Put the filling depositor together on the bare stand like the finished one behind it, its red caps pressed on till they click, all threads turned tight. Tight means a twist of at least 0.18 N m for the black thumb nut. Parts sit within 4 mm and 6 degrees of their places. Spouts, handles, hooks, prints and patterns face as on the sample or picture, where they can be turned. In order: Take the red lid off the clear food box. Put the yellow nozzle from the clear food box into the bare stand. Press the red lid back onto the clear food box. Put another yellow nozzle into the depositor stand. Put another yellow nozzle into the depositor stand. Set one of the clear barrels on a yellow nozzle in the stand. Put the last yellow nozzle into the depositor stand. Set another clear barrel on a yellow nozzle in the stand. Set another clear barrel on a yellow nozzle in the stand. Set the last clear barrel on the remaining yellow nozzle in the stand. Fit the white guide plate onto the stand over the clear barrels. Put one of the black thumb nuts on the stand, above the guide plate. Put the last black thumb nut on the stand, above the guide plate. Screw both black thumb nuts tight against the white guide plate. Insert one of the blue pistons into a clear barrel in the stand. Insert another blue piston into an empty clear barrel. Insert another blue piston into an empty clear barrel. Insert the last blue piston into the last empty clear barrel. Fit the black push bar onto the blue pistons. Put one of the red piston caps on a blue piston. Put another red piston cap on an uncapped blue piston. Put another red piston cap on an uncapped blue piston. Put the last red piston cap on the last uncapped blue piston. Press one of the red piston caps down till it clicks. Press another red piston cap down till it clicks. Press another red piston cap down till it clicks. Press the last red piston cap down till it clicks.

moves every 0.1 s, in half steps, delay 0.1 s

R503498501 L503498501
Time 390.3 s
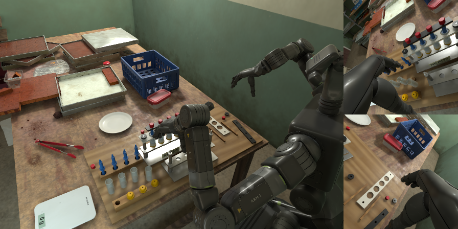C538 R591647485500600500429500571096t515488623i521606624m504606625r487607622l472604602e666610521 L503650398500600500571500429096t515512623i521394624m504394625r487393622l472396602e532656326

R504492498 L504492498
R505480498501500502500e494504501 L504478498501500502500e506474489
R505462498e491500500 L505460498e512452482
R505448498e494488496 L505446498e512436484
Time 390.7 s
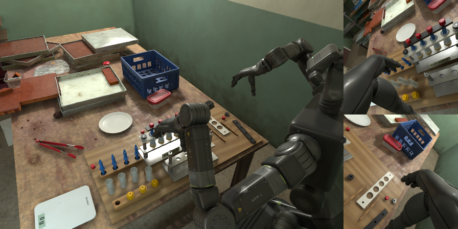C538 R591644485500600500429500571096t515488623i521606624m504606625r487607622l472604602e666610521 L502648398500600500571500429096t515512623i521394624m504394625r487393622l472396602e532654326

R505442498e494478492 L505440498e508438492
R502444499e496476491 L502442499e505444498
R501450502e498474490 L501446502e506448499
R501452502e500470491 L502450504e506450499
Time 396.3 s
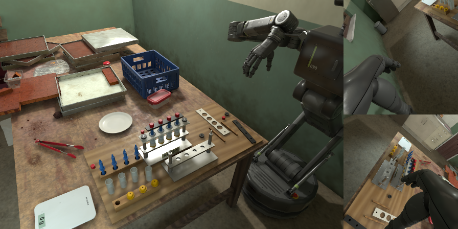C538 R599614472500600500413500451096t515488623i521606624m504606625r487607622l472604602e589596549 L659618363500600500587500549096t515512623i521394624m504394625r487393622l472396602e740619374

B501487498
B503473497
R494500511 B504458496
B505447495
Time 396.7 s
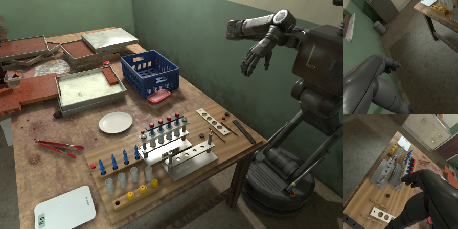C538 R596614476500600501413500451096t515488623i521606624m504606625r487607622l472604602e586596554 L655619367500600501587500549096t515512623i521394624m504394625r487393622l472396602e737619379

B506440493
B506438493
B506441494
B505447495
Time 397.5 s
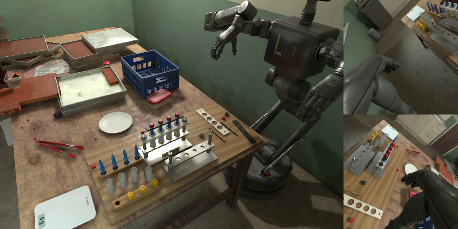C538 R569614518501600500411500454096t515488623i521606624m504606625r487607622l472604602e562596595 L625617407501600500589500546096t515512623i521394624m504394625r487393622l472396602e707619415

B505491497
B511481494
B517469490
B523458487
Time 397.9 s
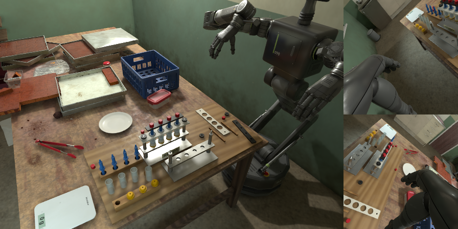C538 R564614521499600501410500456096t515488623i521606624m504606625r487607622l472604602e556596602 L618618409499600501589500545096t515512623i521394624m504394625r487393622l472396602e698619419

B527451484
B530446483
B531443482
B531442482
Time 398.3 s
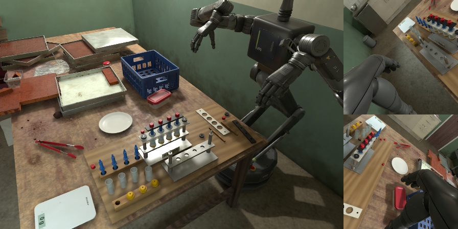C538 R543615540500600500408500460096t515488623i521606624m504606625r487607622l472604602e543596617 L592618427500600500591500540096t515512623i521394624m504394625r487393622l472396602e678619428

B531443482
B530445483
B527450484
B523457486
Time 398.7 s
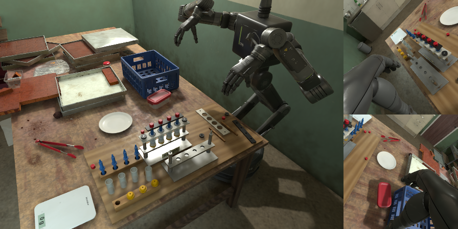C538 R521614562500600500407500464096t515488623i521606624m504606625r487607622l472604602e524596638 L564618446500600501593499536096t515512623i521394624m504394625r487393622l472396602e650619444

B519466489
B514476492
B507488496
hold
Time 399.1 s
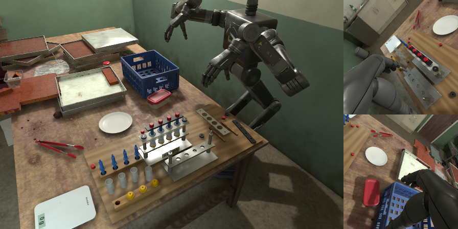C538 R508615576501600500405501467096t515488623i521606624m504606625r487607622l472604602e513596653 L548618458501600500594499533096t515512623i521394624m504394625r487393622l472396602e632619455

hold
hold
hold
hold
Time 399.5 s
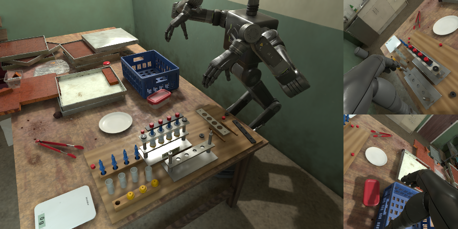C538 R510614574500600501406500467096t515488623i521606624m504606625r487607622l472604602e513596654 L550618457500600501594500533096t515512623i521394624m504394625r487393622l472396602e631619455

hold
hold
hold
hold
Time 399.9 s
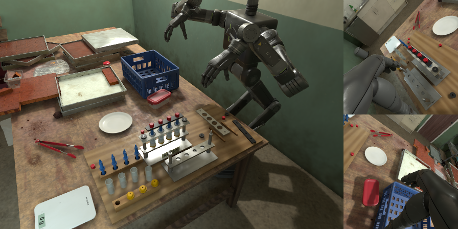C538 R509614575500600500405500467096t515488623i521606624m504606625r487607622l472604602e513596654 L549618458500600501594499533096t515512623i521394624m504394625r487393622l472396602e631619455

hold
hold
hold
Ri501500500r500492501l500499501
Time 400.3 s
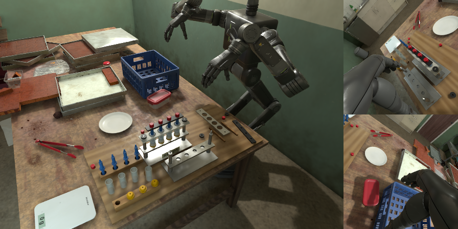C538 R509614575500600500405500467096t515488623i521606624m504606625r487607622l472604602e513596654 L549618458500600501594500533096t515512623i521394624m504394625r487393622l472396602e631619455

Ri502500500m501500500r500462496l502480507
Rm502500500r502437471l505448498
Ri502500500m502500500r502448450l507438471
Rr502475452l505460452
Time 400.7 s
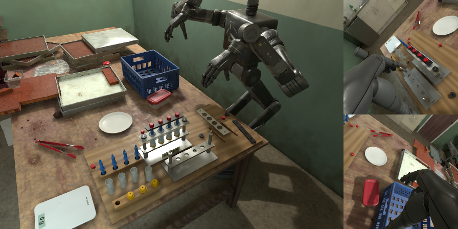C538 R509614575500600500405500467096t515488623i523605624m506606625r489544593l477551599e513596654 L549618458500600501594500533096t515512623i521394624m504394625r487393622l472396602e631619455

Rr501496474l502488464
Rl500501483
hold
Rr500500499 Lt500501500i500498500
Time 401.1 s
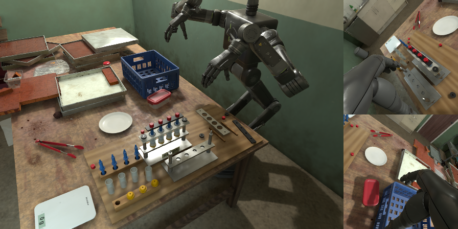C538 R509614575500600500406500467096t515488623i524605624m506606625r490540567l478539562e513596654 L549618458500600501594500533096t515512623i521394624m504394625r487393622l472396602e631619455

Rl500500499 Lt500507497i500492496m500495498r500498499
Lt498514492i500486492m500487492r500491495l500495497
Lt500519488i500481487m500484489r500488492l499491494
Lt500517488i500481486m500485489r500480486l498484486
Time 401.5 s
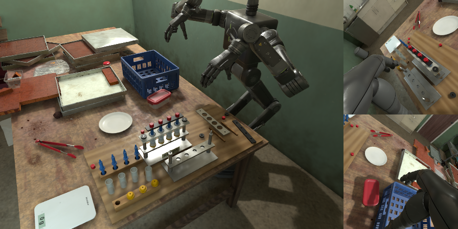C538 R509614575500600500406500467096t515488623i524605624m506606625r490540567l478539560e513596654 L549618458500600501594500533096t514522618i521386621m504385620r487388619l472393601e631619455

Lt501511490i500489490r500486489l498484485
Li500494494m500492494r500491492
Li500498497r500496496
Lm500497497l499497497
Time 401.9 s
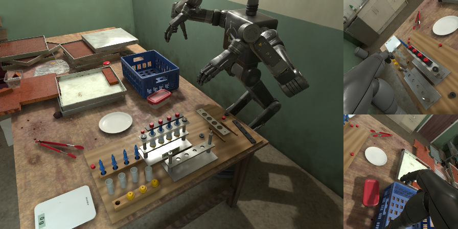C538 R509614575500600500406500467096t515488623i524605624m506606625r490540567l478539560e513596654 L549618458500600501594500533096t515536607i521371608m504371610r487371606l470377586e631619455

R501508502495506498500e501498508 L490502522500506500500t500495505i500508507m500508506r500506505l502506507
R499526503485520496500e504494524 L469508558500516500500t500489509i500512510m500513510r500511510l502511511
R498544505478530494500e506494534 L452520589503524501500t500488509i500513510m500512510r500511509l502511511
R498556505474534496500e504512533 L444534601503528501500t500490506i500513508m500512508r500512508l501505505
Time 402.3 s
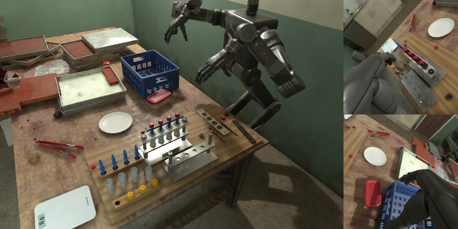C538 R509618575502600494403500475096t515488623i524605624m506606625r490540567l478539560e513595656 L545619464500600501596499527096t515529613i521379615m504379617r487377612l472385595e628620456

R498560505474532496500e503532521 L445544599503528501500t500494504i500506504m500506504r500506504l500505503
R501564502475532498500e500546515 L446550596501528502500t500496502i500505503m500506503r500505503
R502568504475534498500 L448554595503526501500t500497502r500504503
R503568503474534501500 L450554594503526501500t500495503m500502501r500503502
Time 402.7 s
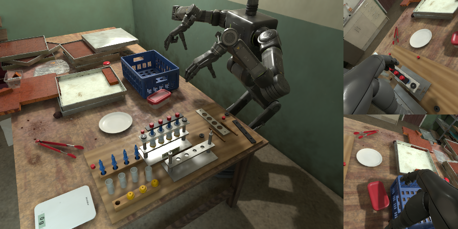C538 R508630574501597477400500498096t515488623i524605624m506606625r490540567l478539560e514600661 L534629483500600502600500508096t515520618i521389621m504389623r487386618l473394601e616627459

R502568504473534503500 L450554594503526501500t500494502i500506502m500503501r500502501
R502568504474532505500 L449554592503526501500t500505497i500501500m500499500
R503570503476532504500 L449556592502526499500t500499500m500499500
R503572501476532506500e507558495 L451558592502526499500t500500501l499496498
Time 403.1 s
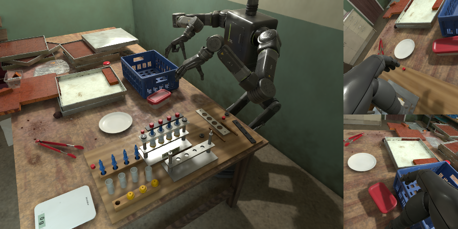C538 R508644574491591460402500521096t515488623i524605624m506606625r490540567l478539560e515612662 L523640502501600504599500490096t515519619i521392622m504390623r487389619l473395602e604635465

R504572500475532509500e509560490 L451558592503526501500t501497502
R504574500475534509500e514570487 L450558590503526501500t500499501i500499500
R504576500476534511500e520582485 L450558590501524502500
R504578500477534512500e523580479 L451558592501524502500
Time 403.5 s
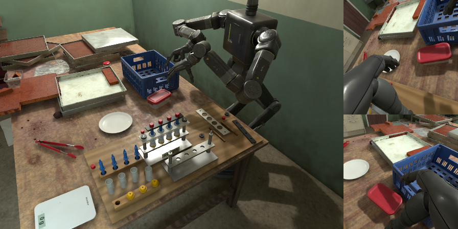C538 R508659573477583449409500542096t515488623i524605624m506606625r490540567l478539560e517625661 L513652520502600505596499472096t515516621i521390622m504389623r487389619l472392599e593642473

R504580500478534514500 L452562589503526501500
R505580498478534514500e535586476 L450562590503526501500
R505582496479534516500e551600477 L451564587503524501500
R505584498481532517500e565608480 L451562587502524499500
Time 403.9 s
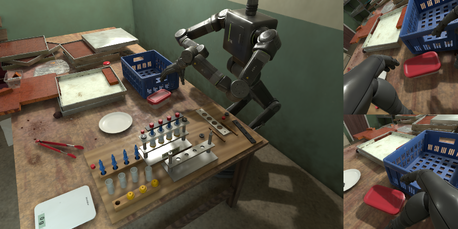C538 R508675573457572445422501562096t515488623i524605624m506606625r490540567l478539560e522641656 L503665538503600506589500455096t515516621i521390622m504389623r487389619l472391599e584648484

R505588498482532519500e579608480 L453564586502524499500
R505592498483534521500e591606477 L453566586503524501500
R505598496483532521500e602598474 L455572581503522501500
R505608496485530520500e610590471 L459578575501522502500
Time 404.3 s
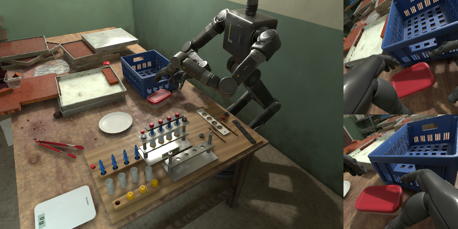C538 R507692572436558450438500578096t515488623i524605624m506606625r490540567l478539560e537662652 L493679555505600506581500441096t515516621i521390622m504389623r487389619l472391599e575651497

R504590498491522515500e590564476 L470564555501516502500
R502550499 L484534529
R499510498499502503500 L496508506
hold
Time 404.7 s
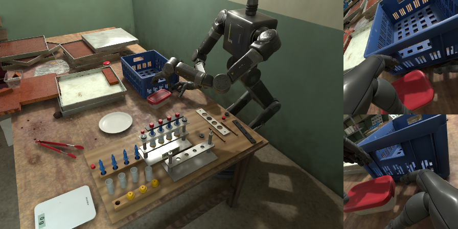C538 R507707572426550455448500585096t515488623i524605624m506606625r490540567l478539560e554675647 L488689565506600506575500434096t515516621i521390622m504389623r487389619l472391599e570652509

L504498498500500500500
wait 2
L502496499
L502494499
R503496501
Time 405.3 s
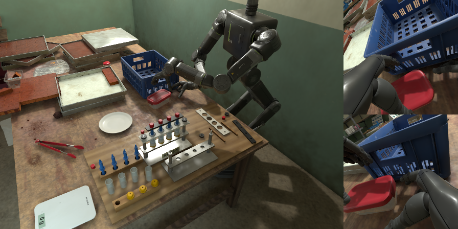C538 R507707572426550455448500585096t515488623i524605624m506606625r490540567l478539560e554675647 L488689564506600506575500434096t515516621i521390622m504389623r487389619l472391599e570652509

L503496501
hold
hold
L500518509500502500500
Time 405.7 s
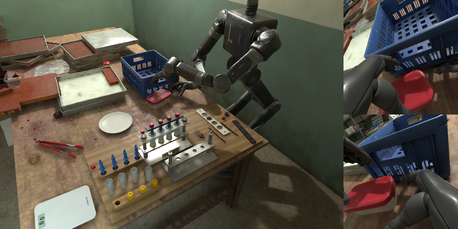C538 R507707572426550455448500585096t515488623i524605624m506606625r490540567l478539560e554675648 L488689564506600506575500434096t515516621i521390622m504389623r487389619l472391599e570652508

L497540519
L498556521
R500498500 L501554513
L502550505
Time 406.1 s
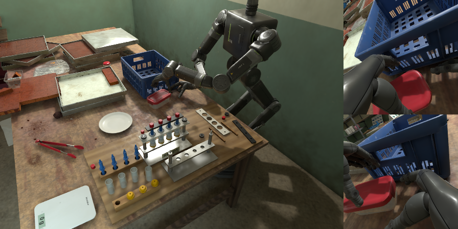C538 R507707572426550455448500585096t515488623i524605624m506606625r490540567l478539560e554675648 L487698568506600506574500433096t515516621i521390622m504389623r487389619l472391599e570655512

L503542503
L503528501
L503518503
hold
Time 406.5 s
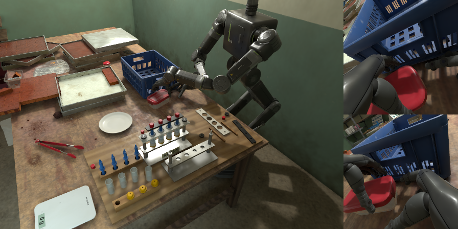C538 R507707572426550455448500585096t515488623i524605624m506606625r490540567l478539560e554675648 L488705568506600506574500433096t515516621i521390622m504389623r487389619l472391599e571657514

L503500501
hold
Lt500493503i500505503m500506502r500505502l500506504
Lt500488503i500511504m500512502r500511502l500511506
Lt500488503i500512503m500512502r500511502
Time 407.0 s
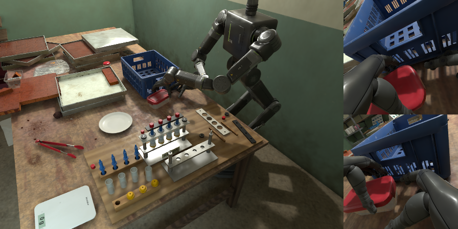C538 R507707572426550455448500585096t515488623i524605624m506606625r490540567l478539560e553675648 L488706568506600506574500433096t515515622i521391622m504391624r487390620l472393600e571657514

Lt500498501i500499500m500498500r500503501l500501501
Lt500481503i500506501m500499500
Lt501461502i499516503m500505500
Lt501453500i499524504m500511501r500507501
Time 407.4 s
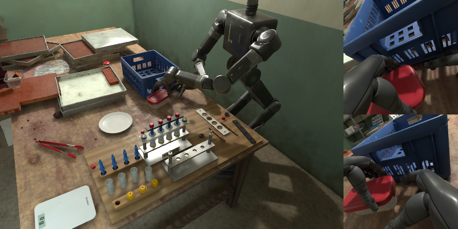C538 R507707572426550455448500585096t515488623i524605624m506606625r490540567l478539560e553675648 L488706568506600506574500433095t515506625i521396624m504396625r487397622l472398604e571657514

Lt501457499i499526504m500512501r500509502
L503500497500506500500t501453499i499532505m500517501r501510502l501504502
L510500489500516500500
L517500484500524500500i500531504r501508501
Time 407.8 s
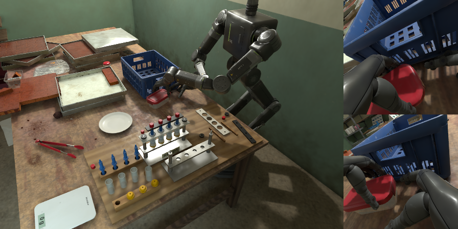C538 R507707572426550455448500585096t515488623i524605624m506606625r490540567l478539560e553675648 L488705568506600506573500432093t516505625i520396624m504397625r487397622l472399604e571657514

L523502477501530502500m501515500r501507501
R500498496 L523502477501532502500
R498498490500502500500e510506489 L523502477500530500500
R486506482e515510480 L517502484500522500500
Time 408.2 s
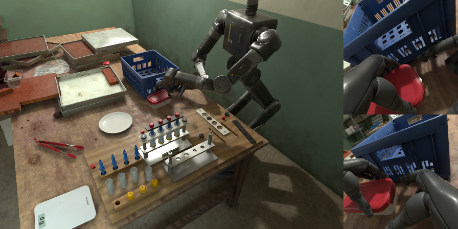C538 R507707572426550455448500585096t515488623i524605624m506606625r490540567l478539560e554675647 L491705565506600505560501420094t516506625i521397625m504398626r488398622l473402606e571656512

R472516477e519512474 L510502489500512500500
R460524474e519510470 Lt500450499i499529504
R457528473e513506466
R461526476t500501500i500497501
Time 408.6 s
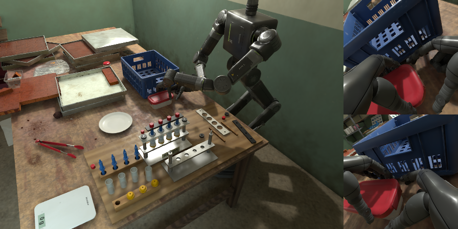C538 R502710568426550456449500586096t515488623i524605624m506606625r490540567l478539560e557677643 L493705563507600505551500414094t516506625i521397625m504398626r488398622l473402606e571655511

R468522481t500510503i499492503m500495501r500501498l501500498
R479512487t500502501i500497501m500498500r500500499l501500499
R491504495t500501501m500497500
Ri500503499r500500501 Lt499451499
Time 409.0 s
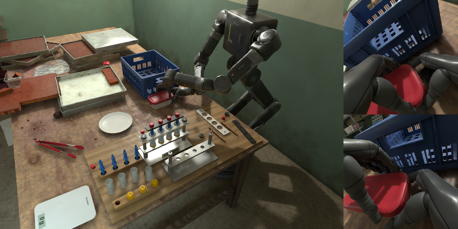C538 R495714564426550456449500586093t515493625i523600626m506603626r490540565l479539559e557677637 L493705562507600505551500414094t516506625i521396625m504398626r488398622l473402606e571655511

hold
Rt500505500i500504499m500496500
Rt500511500m500490500
Rt500513500m500489499
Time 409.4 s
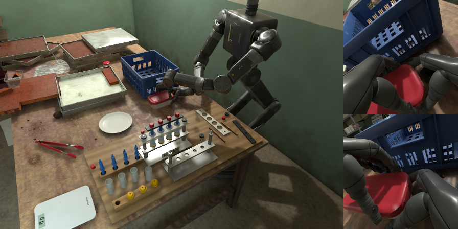C538 R495715564426550456449500586094t515493624i523602626m506602626r490540566l479539559e557677637 L493705562507600505551500414094t516506625i521396625m504398626r487398622l473402606e571655511

Rt500512500m500489500
Rt500506500m500501500
Rt500509500i500495501m500496500
Rt501527498i500486504m500486499r500500497l500501498
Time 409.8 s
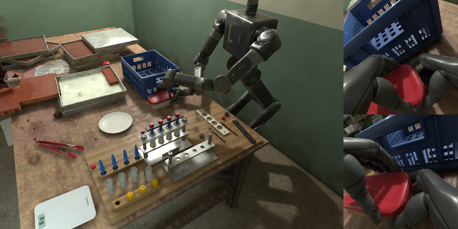C538 R495715564426550455449500586079t515505624i523604625m506594625r490540566l479539559e557677637 L493705562508600505551500414094t516506625i521396625m504398626r488398622l473402606e571655511

Rt503543491i499477504m500476497l500500497
Rt504548487i499478503m500473495r500500497
Rt504549486m500473495r500500497l501500498 Lt498452499i500530504
R500498500r500500497l501501498
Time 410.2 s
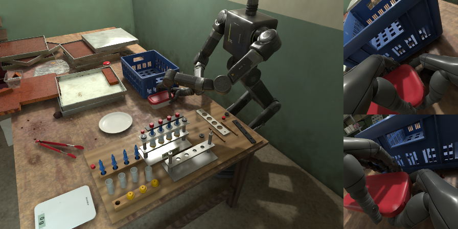C538 R495715564426550455449500586071t515508625i523596627m506592625r490540563l479539557e557677637 L493705562507600505551500414094t516506625i521396625m504398625r488398622l473402606e571655511

Rr500500497l501501498
Rr500500497l500500498
Rt503545488i500484502m500475496l500500498
R500500500t503543489i500485502m500476496r500501497l500500498 L502500499
Rt503542490i500486502m500477497l500501498 L502496499
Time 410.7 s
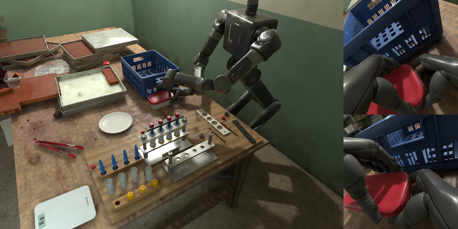C538 R495715564426550456449500586071t516508625i523596627m506592625r490540559l479540553e557677637 L493705562507600505551500414094t515506625i521396625m504398625r488398622l473402606e571655511

R500502500t502541491i500487502 L502494499
Rt502540491m500478497r499501499l500501499 L503490501
R501502502500500500500 L503486501
R501502502 L503484501
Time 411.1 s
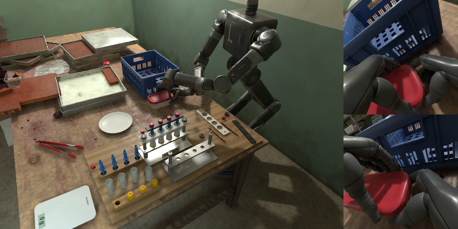C538 R495715563426550456449500586071t516508625i524597627m507592625r490541557l478541551e557677637 L493704562507600505551500414094t514506625i521397625m504398625r488398622l473402606e571655510

Rt501541490i499486502m499477497r500502499 L502486499
Rt501543489i499485502m499476496 L502486499t501452499r500508501
hold
hold
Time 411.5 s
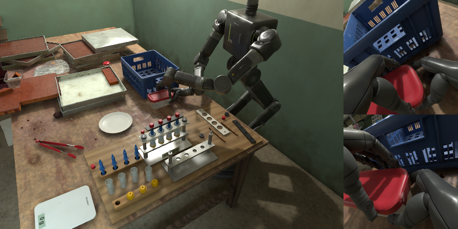C538 R495715563426550455449500586071t517509625i524597627m506592625r490543556l478541551e557677637 L493702562507600505551500414094t514506625i522397625m504398625r488398622l473402606e571654510

hold
Lt503452500
hold
L501498502
hold
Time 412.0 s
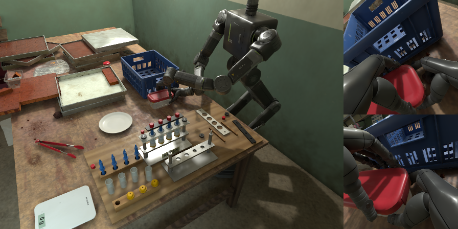C538 R495715563426550455449500586071t517509625i524597627m506592625r490543556l478541551e557677637 L493702562507600505551500414094t515506625i522397625m504398625r488398622l473402606e571654509

L501498502
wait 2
Rt500522497i499493501m500488499 L501470502
Rt500501500i500499500m500499500 L502440499
Rt500499500i500501500m500501500 L502420495
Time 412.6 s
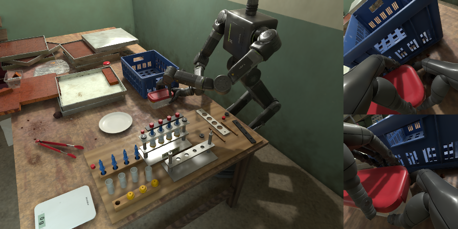C538 R495715563426550455449500586072t517508625i524597627m506593625r490543556l478541551e557677637 L493699563507600505551501414094t515506625i522397625m504398625r487398622l473402606e571654509

Rt500499500i500502500m500501500 L507420486500498500500
Rt499499500i500502500m500502500 L516420458500496500500t501453500i498529504m500514501r500508501
Rt499499500m500503500 L528428424499494498500
R502496499t499492499i500503499m500508500r500498504l500500502 L533438402499492498500
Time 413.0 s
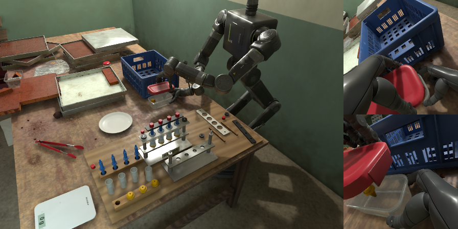C538 R495715564426550456449500586078t517504625i524599626m506595625r490543556l478541551e557677637 L495683557507600505553500415094t516506625i521397625m504398626r487399622l473402606e570650504

R502494499t498485499i500506498m500510500r500499503l500499503 L536446399500492500500
R502494499t499488500i500507498m500506500r500498507l501498506 L538452398500492500500e545482428
Rt499496500i500505498m500501500 L539456395500492500500e547480429
Rm500497500r500500504l500500503 L536460394499492498500
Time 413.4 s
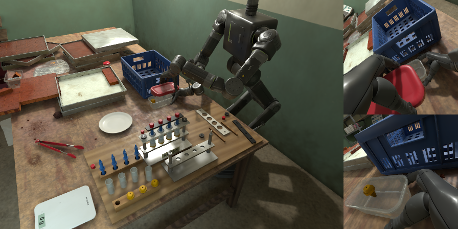C538 R495715563426550456449500586096t515491624i524604625m506604625r490541562l479540556e557677637 L502673537507600505557500418094t516506625i520397625m503398626r487399622l473402606e578647489

Rm500497500r500500502l500500502 L536464394499492498500
R501496502r500500502l500500502 L538468393500492500500
Rm500499500 L538476393500492500500t499453499m501514500r501508501
L536492394500492500500
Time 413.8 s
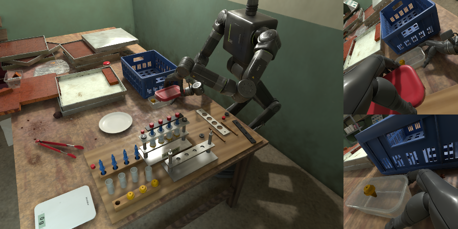C538 R495715563426550456449500586095t515493624i524605624m506601625r490541565l478539559e557677637 L509666515506600506562501422094t516506625i520397625m503398626r487399622l473402606e588643477

L534506404499492498500
L524510439
Ri500499501r500499501 L510504478
Ri500498501
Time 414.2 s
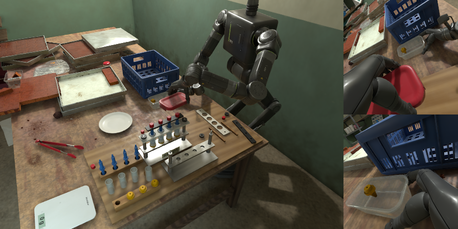C538 R495715563426550456449500586095t515493624i524606624m506601625r490540566l478539559e557677637 L515667499506600506565500424094t515506625i521397625m504398626r487399622l473402606e598641470

Ri500496501
Ri500496501
Ri500497500
R506494504t500503500i500497500m500497500
